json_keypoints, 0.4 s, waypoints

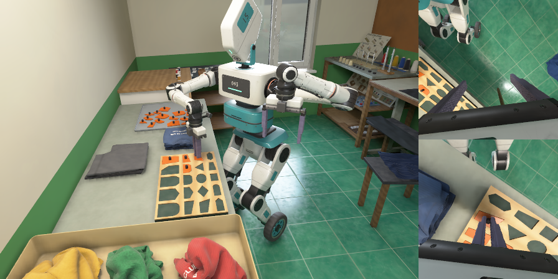R 441 21 811, 0 0 -100, 20 98 0, 13. L 320 430 1015, 0 0 -100, -35 94 0, 128. Base. Camera 1172 1007 1529, -56 -69 -46, -76 65 -4
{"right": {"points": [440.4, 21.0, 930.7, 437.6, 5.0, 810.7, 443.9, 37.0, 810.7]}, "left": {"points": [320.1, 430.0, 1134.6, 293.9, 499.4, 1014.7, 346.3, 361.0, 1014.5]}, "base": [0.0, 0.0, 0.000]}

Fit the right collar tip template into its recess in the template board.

{"right": {"points": [440.4, 21.1, 931.6, 436.2, -1.9, 811.6, 445.3, 43.8, 811.6]}, "left": {"points": [320.4, 430.1, 1134.4, 294.2, 499.5, 1014.5, 346.6, 361.1, 1014.3]}, "base": [-0.3, 0.0, 0.000]}
